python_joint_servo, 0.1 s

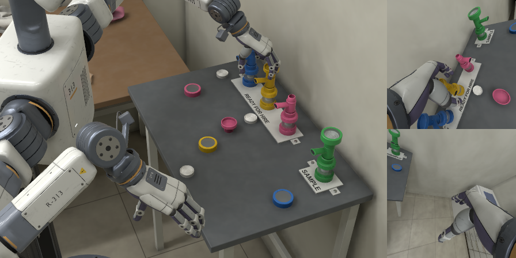R joints 114 89 -83 135 85 -86 47, 400 -330 319, 0 0 -100, 100 0 0, 96, tips 15 -12 123, 21 106 124, 4 106 125, -13 107 122, -28 104 102. L joints 114 79 -120 111 71 -49 32, 535 384 168, 1 3 -100, -99 14 -1, 69, tips 15 -5 124, 23 -88 126, 6 -88 125, -10 -40 63, -21 -39 57. Torso joints 740. Base. Camera 561 -1046 1186, -11 74 -66, 99 14 -1
right.servo_j([1.991, 1.546, -1.456, 2.363, 1.488, -1.497, 0.820])
right.gripper.move(0.096)
right.move_thumb(0.015, -0.012, 0.123)
right.move_index(0.021, 0.106, 0.124)
right.move_middle(0.004, 0.106, 0.125)
right.move_ring(-0.013, 0.107, 0.122)
right.move_little(-0.028, 0.104, 0.102)
left.servo_j([1.981, 1.376, -2.088, 1.944, 1.248, -0.861, 0.553])
left.gripper.move(0.069)
left.move_thumb(0.015, -0.005, 0.124)
left.move_index(0.023, -0.088, 0.126)
left.move_middle(0.006, -0.088, 0.125)
left.move_ring(-0.010, -0.040, 0.063)
left.move_little(-0.021, -0.039, 0.057)
torso.move(0.740)
base.move(0.000, 0.000, 0.000)

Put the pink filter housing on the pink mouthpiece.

left.servo_j([1.914, 1.399, -2.108, 2.086, 1.084, -0.845, 0.742])
left.gripper.move(0.068)
left.move_index(0.023, -0.089, 0.126)
left.move_ring(-0.010, -0.040, 0.065)
left.move_little(-0.021, -0.039, 0.058)
